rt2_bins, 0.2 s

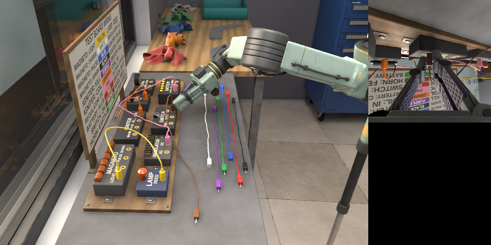R 768 -129 68, 73 42 -53, -50 87 1, 11. Base. Camera 697 854 594, 5 -85 -52, -100 -4 -2

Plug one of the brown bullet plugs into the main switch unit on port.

0 127 128 133 130 125 128 255 128 128 128
